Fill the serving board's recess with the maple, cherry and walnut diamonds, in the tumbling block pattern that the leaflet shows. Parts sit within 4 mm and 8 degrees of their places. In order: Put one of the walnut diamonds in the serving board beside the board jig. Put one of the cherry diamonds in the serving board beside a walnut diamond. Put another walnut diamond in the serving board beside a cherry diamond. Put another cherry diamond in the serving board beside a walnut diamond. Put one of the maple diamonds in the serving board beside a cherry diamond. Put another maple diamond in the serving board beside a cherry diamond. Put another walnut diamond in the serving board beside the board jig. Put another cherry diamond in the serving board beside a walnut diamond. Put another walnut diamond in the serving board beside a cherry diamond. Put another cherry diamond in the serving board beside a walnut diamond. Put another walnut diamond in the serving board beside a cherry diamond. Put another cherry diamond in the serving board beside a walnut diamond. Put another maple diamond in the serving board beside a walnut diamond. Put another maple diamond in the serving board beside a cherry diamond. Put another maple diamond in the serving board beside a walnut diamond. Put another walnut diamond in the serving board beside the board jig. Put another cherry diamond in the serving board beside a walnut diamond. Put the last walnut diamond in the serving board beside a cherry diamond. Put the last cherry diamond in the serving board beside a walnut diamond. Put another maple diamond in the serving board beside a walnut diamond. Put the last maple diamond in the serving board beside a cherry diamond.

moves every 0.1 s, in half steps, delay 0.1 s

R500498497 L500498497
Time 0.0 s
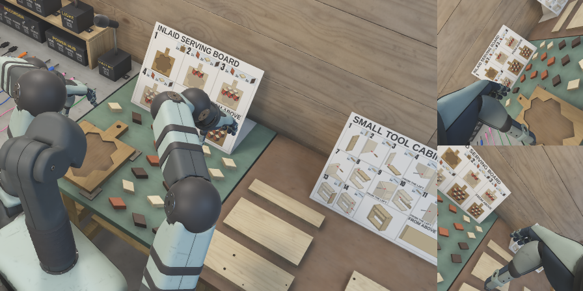C547 R518705444500600500567500574080t513490603i518589604m503590605r489590602e506655358 L428727481499600499432499426081t513510603i518411604m503411605r489410602e433650411

Lm500501500
Li498500500m500516499r500509501
R501500496 Li496500500m500537488r500536496
Li496500500m501548468r502554473
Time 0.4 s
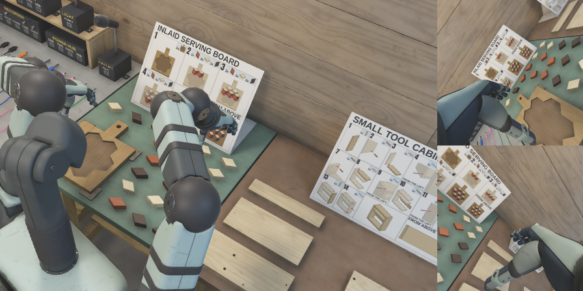C547 R518705444500600500567500574080t513490603i518589604m503590605r489590602e506655358 L428727481499600499432499426079t513510603i516411604m503427604r489421603e433650411

Li497500500m502537463r502546457
Lm502518471r502523461
Lm501505487
Lm500502494r500501493
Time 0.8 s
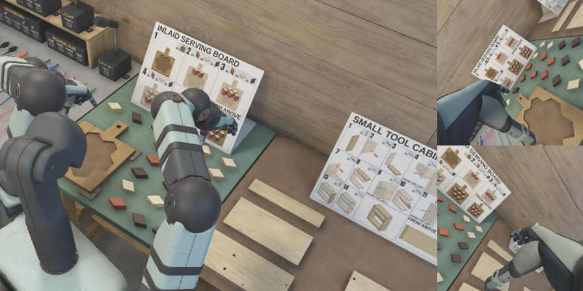C547 R518705444500600500567500574080t513490603i518589604m503590605r489590602e506655358 L428727481499600499432499426061t513511603i513411604m505463567r491467560e433650411

Lm500500496r500500495
Le490496494
Le472488484
Le457484480
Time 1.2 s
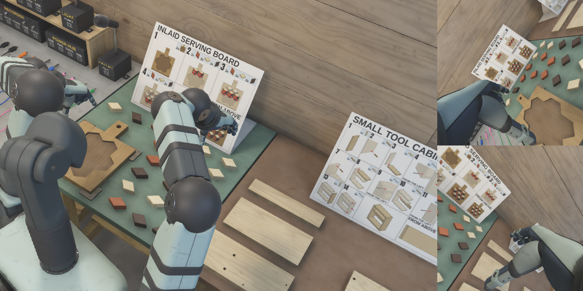C547 R518705444500600500567500574080t513490603i518589604m503590605r489590602e506655358 L428727481499600499432499426061t513511603i513411604m505463563r491467556e430649410

Le456486478
R505498491 L508502494t500497501i500503501
R516498484 L526510488500504500500t500493501i500506501e517504499
R532500472 L552522481502508501500t500490501i500509501e558514509
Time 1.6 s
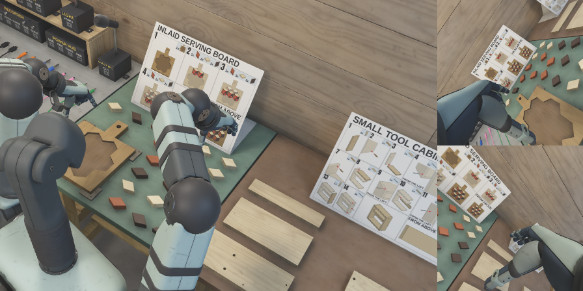C547 R519705443500600500567500574080t513490603i518589604m503590605r489590602e507655357 L430728480500600499432499427057t513508604i513414605m505463563r491467556e426647407

R546500458 L576534475502510501500t500489501i500510501e576522509
R557500448 L591540469500512500500t500489500i500511500e573524504
R556500445 L595544465498514499500t500489500i500511500e558524496
R547498453 L595546465501516498500t500498500i500502500e549520491
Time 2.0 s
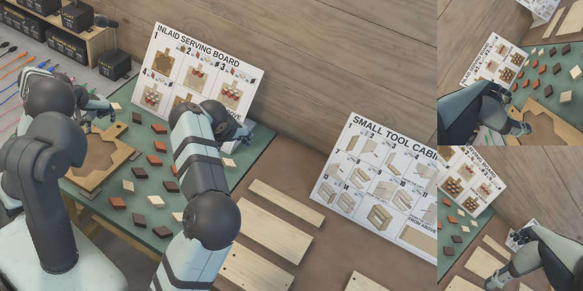C547 R530705434500600500567500574080t513490603i518589604m503590605r489590602e515654347 L448736474499600499425499433037t513495605i513427605m505463563r491467556e441652407

R532496465 L594546466501514498500t500487499i500513499m500500498r500499498e537516490
R518498479 L592546468500514500500t500499500i500502500m500500499r500499500e521510494
R508500491 L592548468498514499500t500498500i500503500m500501500e507506501
L595546468501516498500t500501500m500500501e504504508
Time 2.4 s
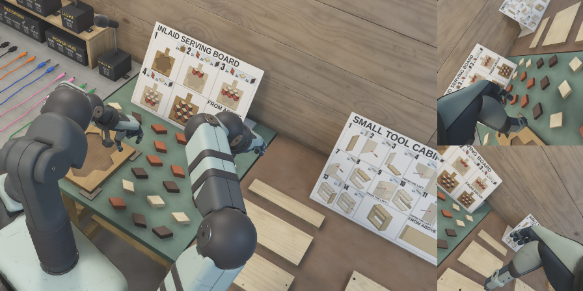C547 R535705429500600500567500574080t513490603i518589604m503590605r489590602e519654342 L468746467499600499419499442029t513489605i513433605m505463562r491466555e446654405

L595546468501516498500e504506517
L595548468500514500500e507508526
L595550468500514500500e510514537
L594552466501516498500e514520548
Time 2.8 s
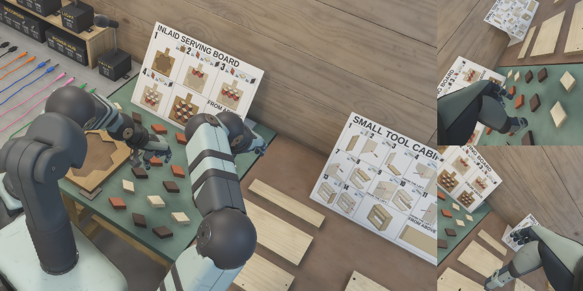C547 R535705429500600500567500574080t513490603i518589604m503590605r489590602e519654342 L488756461499600500413499451029t513489605i513432605m505463562r491466555e447656409

L592554468501516498500e519528555
L588556470501514498500e522536561
L585556470501514498500e533544551
L572548474500512500500e537544536
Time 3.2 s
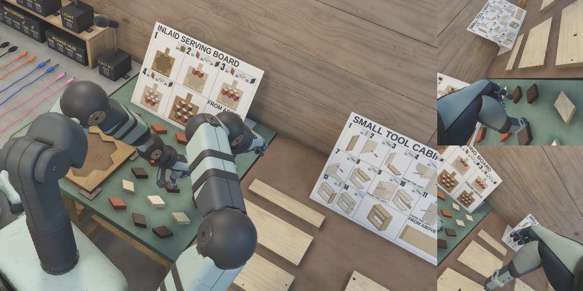C547 R535705429500600500567500574080t513490603i518589604m503590605r489590602e519653342 L507768454500600500408500461029t513489605i513432606m505463562r491466555e453663421

L554536480500510500500e528538529
L533522486e515526523
hold
hold
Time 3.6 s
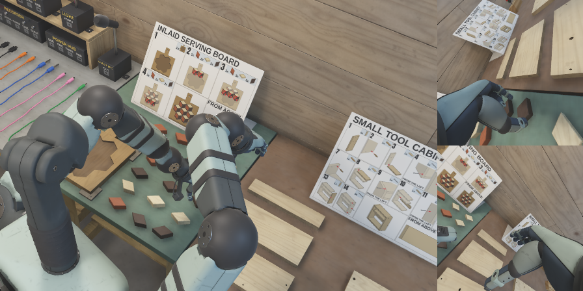C547 R535705429500600500567500574080t513490603i518589604m503590605r489590602e519654342 L515774451499600500406499465029t513489605i513432606m505463562r491466555e456668424

hold
L498498499
hold
hold
R497498497 L498498499
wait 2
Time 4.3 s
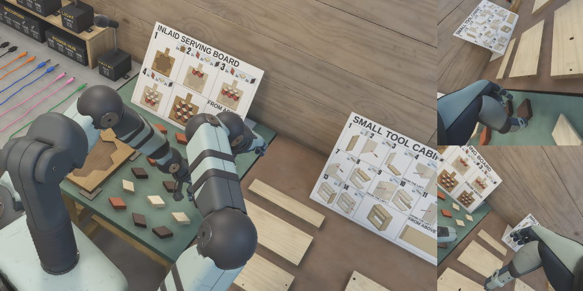C547 R534705429500600500567500574080t513490603i518589604m503590605r489590602e519653342 L515774451499600500407500465029t513489605i513432605m505463562r491466555e456668424

hold
L498498499
L498500499t500498500i500502500
L499508502t500497500
L500518506t500488499i500511499m500500498r500500499
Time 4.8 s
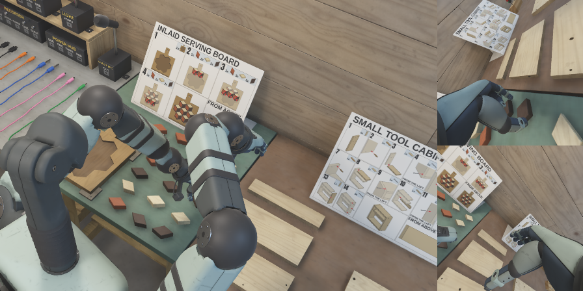C547 R534705429500600500567500574080t513490603i518589604m503590605r489590602e519653342 L515774452499600500406500465027t513488605i513434606m505463562r491466555e457668425

L502528507t500498500i500502500m500501500r500501500
L502536507500500497500t500492499i500508499m500500499r500500499
L500534503t500504500i500496500m500500501r500500501
L500524500
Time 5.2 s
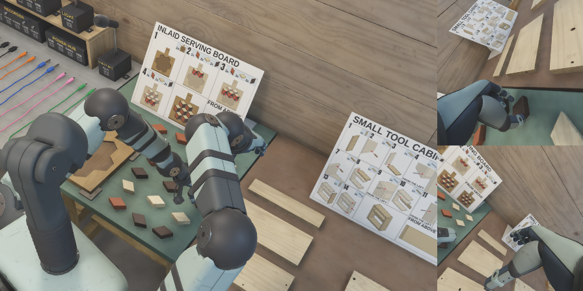C547 R535705429500600500567500574080t513490603i518589604m503590605r489590602e519653342 L516781453500600500407500465017t513481604i513440605m505464562r491466555e459673428

L498512499
hold
hold
hold
Lt500498500i500501500
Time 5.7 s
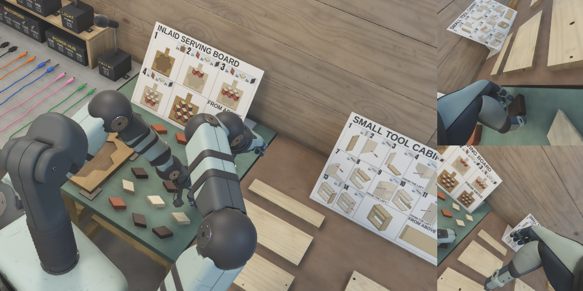C547 R534705429500600500567500574080t513490603i518589604m503590605r489590602e519653342 L516783453501600500406501465023t513485604i513435605m505463562r491466556e460675429

Lt500495500i500504500
hold
Lt500496500i500504500
Lt500496500i500504500
Li500504500
Lt500498500i500503500r500500499
Lt500493498i500508498m500500498r500500498
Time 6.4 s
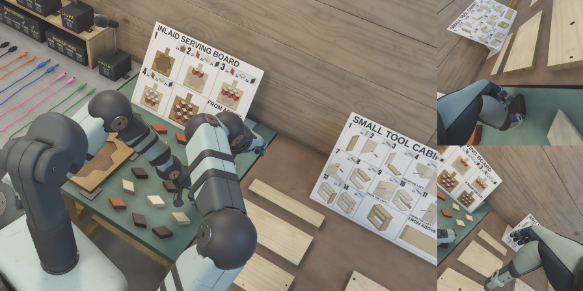C547 R534705429500600500567500574080t513490603i518589604m503590605r489590602e519653342 L516783453501600500406501465016t513480604i513440605m505463562r491466556e460675429

Lt501487497i502513497m500500497
Lr500500498
L498496499t501486497i502514497m500500497r500500498
L498480499m500500497r500500498
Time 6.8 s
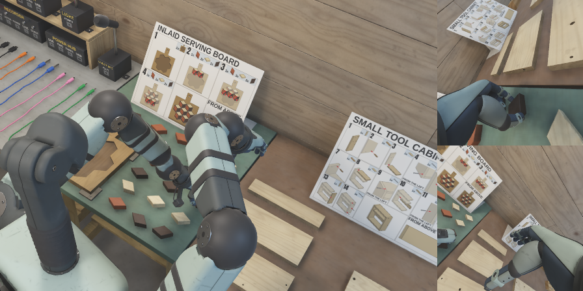C547 R534705429500600500567500574080t513490603i518589604m503590605r489590602e519653342 L516783453500600500406501465015t513479604i514441605m505463559r491466553e460675429

L497460500500496500500r500500498
L479444509500484500500m500500497r500500498
L459438518500474500500
L433458533500466500500m500500498r500500498
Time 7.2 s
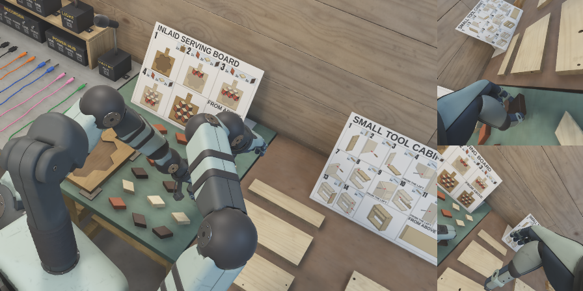C547 R535705429500600500567500574080t513490603i518589604m503590605r489590602e519653342 L512773455501600500411501455015t513479604i513441605m505463556r491466551e455667425

L416482544500462500500m500500498r500499498
L408498551500460500500
L407500552499462502500m500499498r500499498
L406498549499462502500
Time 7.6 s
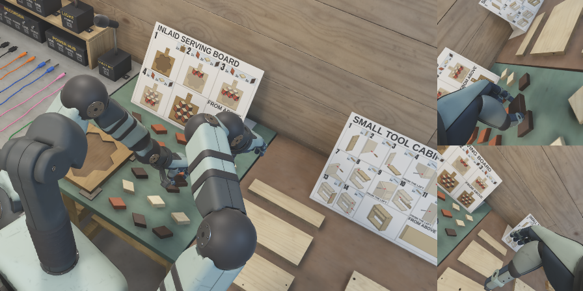C547 R534705429500600500567500574080t513490603i518589604m503590605r489590602e519654342 L494771466500600500426500432015t513479604i513441605m505463554r491465549e447662426

L408496548500462500500
L406498549502462501500r500499498
L406498549502462501500
L406498549502460501500
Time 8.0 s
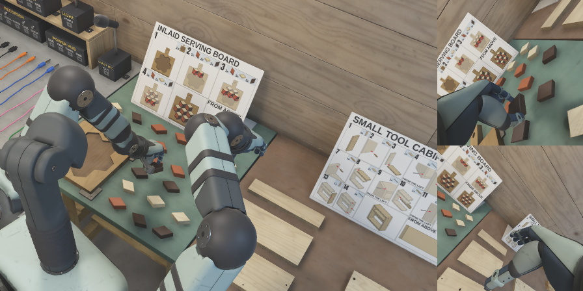C547 R534705429500600500567500574080t513490603i518589604m503590605r489590602e519653342 L474771477500600500448500415015t513479604i513441605m505462553r491464547e440660430

L408498548500460500500
L408500548500462500500
L408498548500462500500
L410498548502464501500
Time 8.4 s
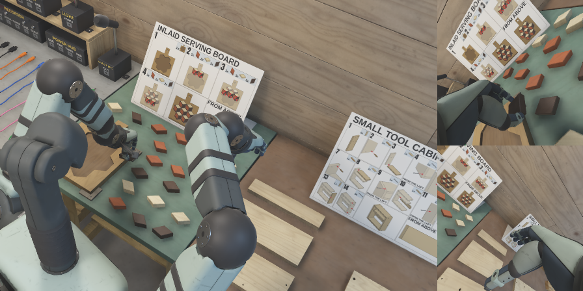C547 R534705429500600500567500574080t513490603i518589604m503590605r489590602e519653342 L455771487500600500474500403015t513479604i513441605m505462553r491464546e434660434

L417500543502466501500
L436508533500472500500
L459512521500480500500
L481510507502490501500
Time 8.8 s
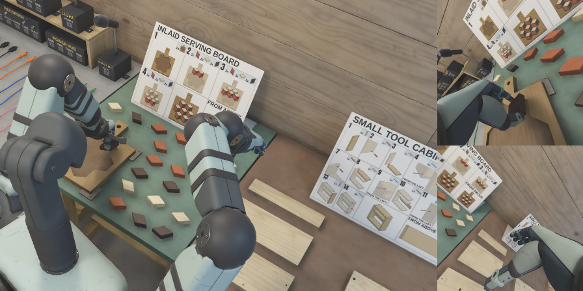C547 R534705429500600500567500574080t513490603i518589604m503590605r489590602e519653342 L441773495500600499495500400015t513479604i513441605m505462553r491464546e430662439

L494502500
hold
L500496497500500500500
hold
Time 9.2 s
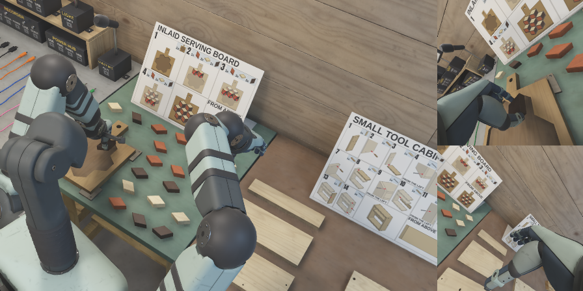C547 R534705429500600500567500574080t513490603i518589604m503590605r489590602e519653342 L440773495500600500496500400015t513479604i513441605m505462553r491464546e430662439

L501498498
hold
L503504497
L504508495502498501500
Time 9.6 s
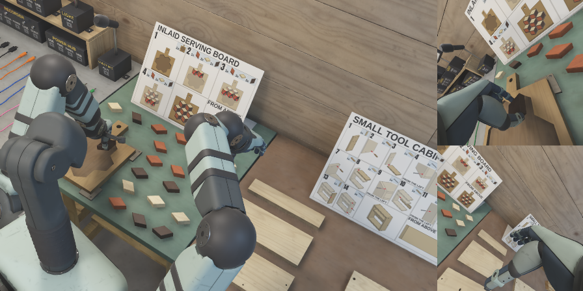C547 R534705429500600500567500574080t513490603i518589604m503590605r489590602e519653342 L441773495500600500496500400015t513479604i513441605m505462553r491464546e431662439

L502510494
L501506496
L500504497
L498504499
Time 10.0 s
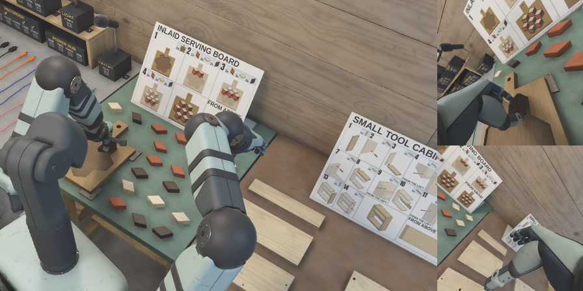C547 R534705429500600500567500574080t513490603i518589604m503590605r489590602e519653342 L441775495499600501497500400015t513479604i513441605m505462553r491464546e432664440

L498506499
L500508497
L500508497
L500508497
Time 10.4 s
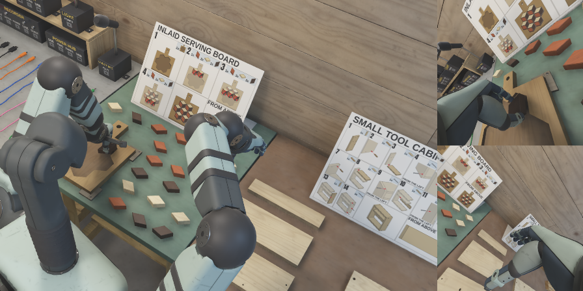C547 R534705429500600500567500574080t513490603i518589604m503590605r489590602e519653342 L441777495499600501497500400015t513479604i513441605m505462553r491464546e433665441

L501510498
L501510498
L503508497
L503506497
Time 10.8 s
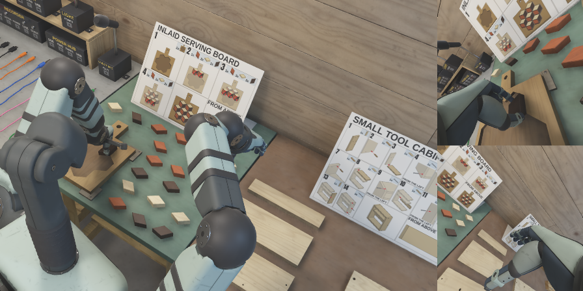C547 R534705429500600500567500574080t513490603i518589604m503590605r489590602e519653342 L441779495499600500497500400015t513479604i513441605m505462553r491464546e434667443

L500506497
hold
hold
hold
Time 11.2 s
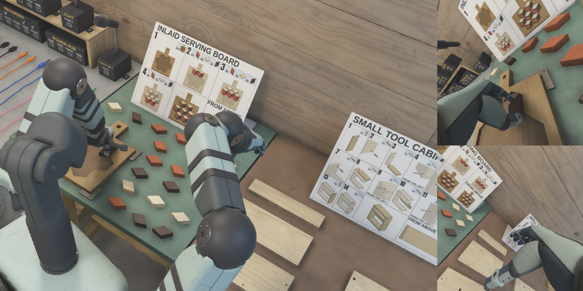C547 R534705429500600500567500574080t513490603i518589604m503590605r489590602e519653342 L441780495499600501497501400015t513479604i513441605m505462553r491464546e434668443

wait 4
Lt502490498i501510498
Lt500497500i500503500
Lt500501500i500499500
hold
Lt500501500i500499500
Lt500501500i500499500
Lt500503500i500497500
Lt500505500i500496500m500501503r500501503
Lm500500505r500501504
